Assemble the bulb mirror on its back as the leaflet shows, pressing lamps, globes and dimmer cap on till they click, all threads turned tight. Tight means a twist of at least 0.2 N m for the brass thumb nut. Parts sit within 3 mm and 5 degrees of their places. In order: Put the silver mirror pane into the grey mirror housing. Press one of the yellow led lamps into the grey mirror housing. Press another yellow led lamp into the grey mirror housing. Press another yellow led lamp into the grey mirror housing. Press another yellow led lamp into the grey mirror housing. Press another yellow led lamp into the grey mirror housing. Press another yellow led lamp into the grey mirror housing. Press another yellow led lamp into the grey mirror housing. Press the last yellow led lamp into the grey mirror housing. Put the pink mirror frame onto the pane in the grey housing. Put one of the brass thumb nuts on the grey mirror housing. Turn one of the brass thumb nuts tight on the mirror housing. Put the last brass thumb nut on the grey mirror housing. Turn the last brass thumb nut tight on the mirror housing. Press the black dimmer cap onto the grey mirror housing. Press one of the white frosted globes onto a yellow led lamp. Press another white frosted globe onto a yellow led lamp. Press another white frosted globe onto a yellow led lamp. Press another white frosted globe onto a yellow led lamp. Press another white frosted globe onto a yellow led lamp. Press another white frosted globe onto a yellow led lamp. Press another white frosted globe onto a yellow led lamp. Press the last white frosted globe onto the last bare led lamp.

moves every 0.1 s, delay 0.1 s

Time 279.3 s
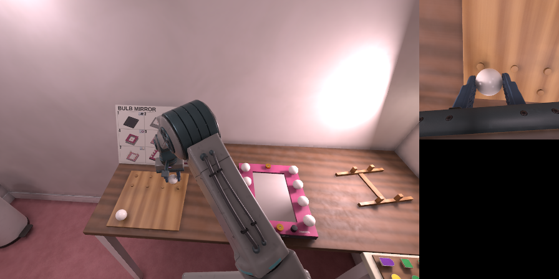C542 R461680381499600500401499489041e491560325

R554494487
R554493486
R554493486
R554493486
R554494486
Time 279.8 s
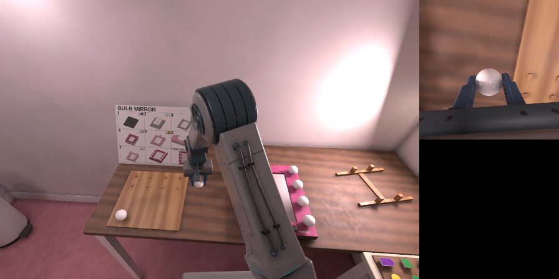C542 R490677374499600500401499489041e507548322

R554494486
R554493486
R554493486499501499500
R554493487
R553494487
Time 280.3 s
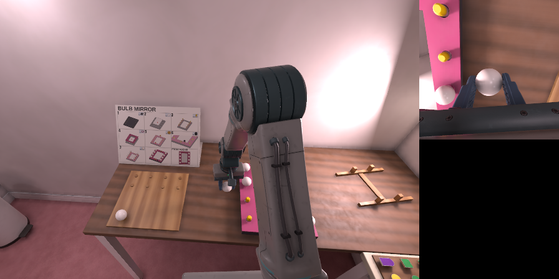C542 R519673366500600499401500490041e523540318

R550494487
R532496491
hold
hold
hold
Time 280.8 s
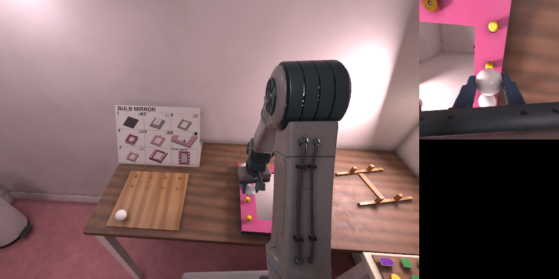C542 R539671361500600499401500490041e534537315

hold
hold
hold
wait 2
R500511501
R500521502
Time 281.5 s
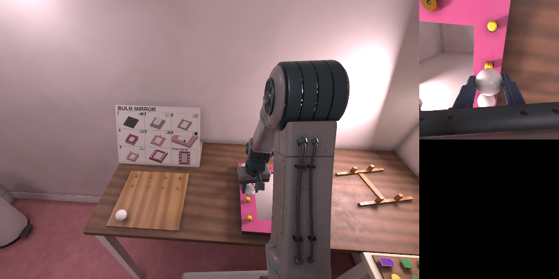C542 R538671361500600499401500490041e534537315

R500523502
R500518501
R500514500
R500513500
R500512500
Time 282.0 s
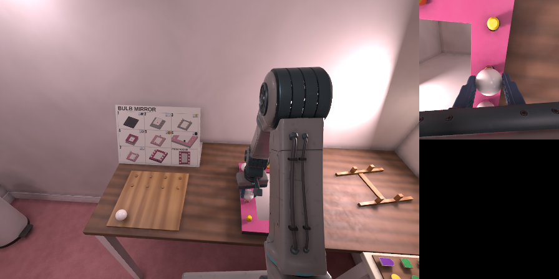C542 R538681362500600499401500490041e534543323

R500512500
R500511500
R500511500
R500512501
R501510501
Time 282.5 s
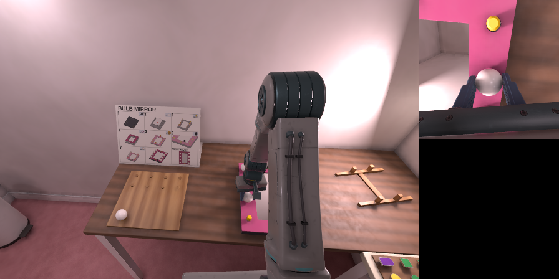C542 R538685362500600499400500490041e535546327

R500505501
R500499501
R500498501
hold
hold
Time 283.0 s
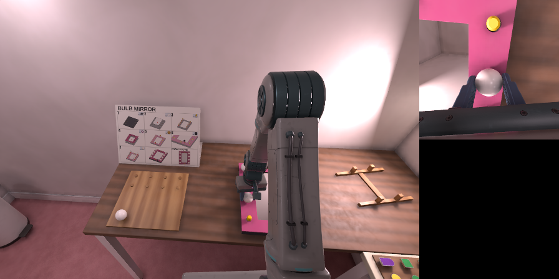C542 R538685362500600499400500490040e534546326

R500498501501500500513
hold
hold
hold
R499490500
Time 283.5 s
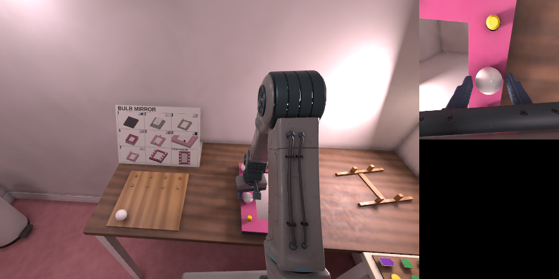C542 R538685362500600500400500490053e534545326

R497473499
R485469497
R465481495
R450494495
R446500494
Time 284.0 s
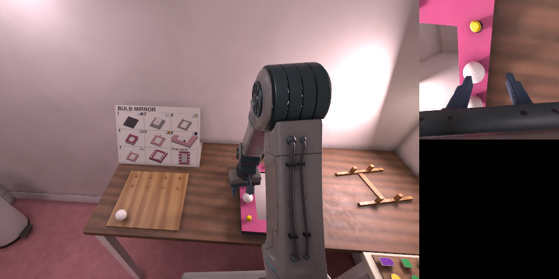C542 R531675361500600500400500490053e529539318

R446500493
R446500493
R446500493
R446500493
R446501493
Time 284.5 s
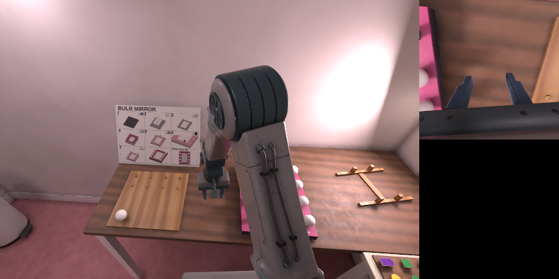C542 R502674357501600500400501490053e513540314

R446501493500500501500
R446501493
R447502492e470509492
R446502493e469511492
R447503493e471512493
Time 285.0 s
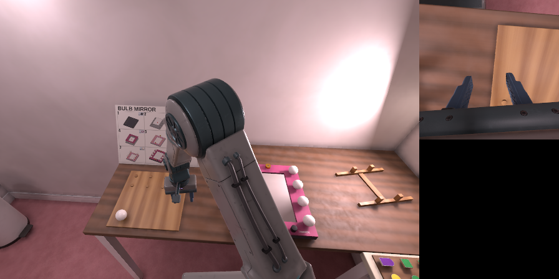C542 R470675353500600500400500490053e497543310

R447503493e472514493
R446503493e472515493
R446503493e473517493
R447504493500499501500e473518494
R447505493
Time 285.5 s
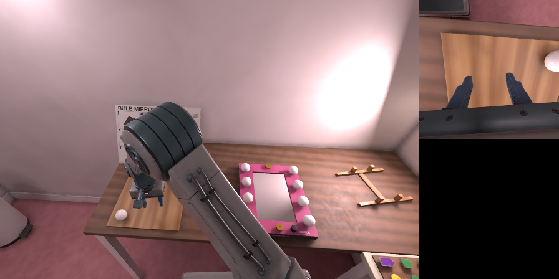C542 R442677349500600500400500490053e481551306

R447505494
R447505493
R447504493
R459503494
R480502498
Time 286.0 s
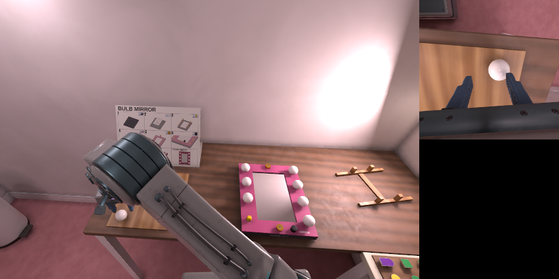C542 R413680346500600499401500489053e467564303

R496500500
hold
hold
R501514501
R502526502
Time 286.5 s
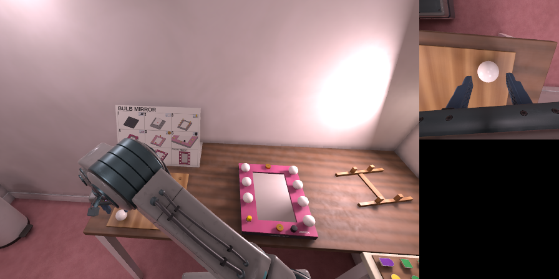C542 R410681345500600500401500490053e465567302

R501527501
R500518500
R501509500
R500504500
R500502500
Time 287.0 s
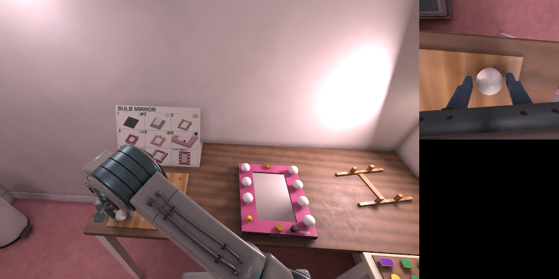C542 R411691346500600500401500490053e462573305

hold
R500500500500500500460
R500500500500500500460
R501500500500500500460
hold
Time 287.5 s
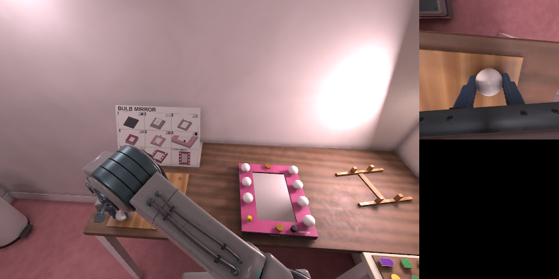C542 R411691346500600500401500490039e462573305

R502497500
R512488499
R526480499
R542481499
R552489498
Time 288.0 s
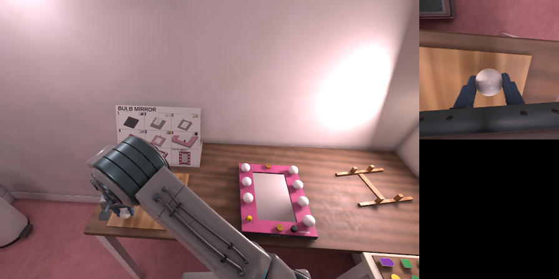C542 R418686346499600500401499490039e465567304

R555493498
R556493498
R556493498
R556494498
R556494498
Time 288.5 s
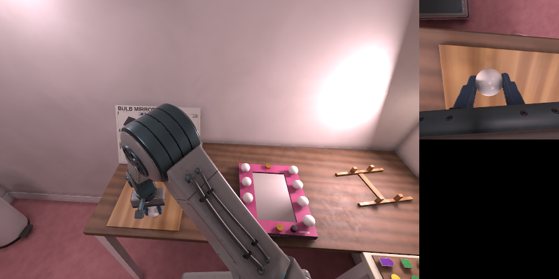C542 R448682344499600500401499490039e480552306

R556493498
R556493498
R556493498
R556494498
R556494498500501499500
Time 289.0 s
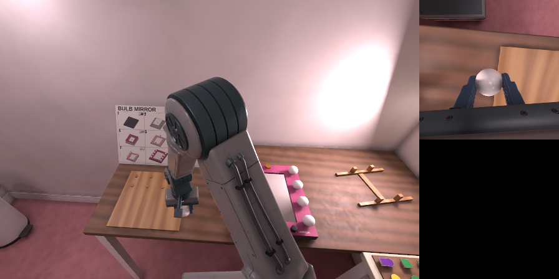C542 R478678343499600500401499489039e498542308

R556493498
R556493498
R556493498
R555494498
R555494498
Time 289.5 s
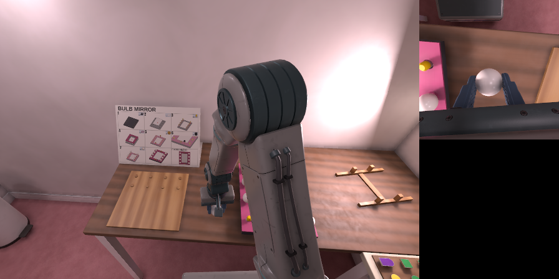C542 R508674342499600500401499490039e516535308

R556493498
R556493498500500499500
R552494498
R533496499
R512499499
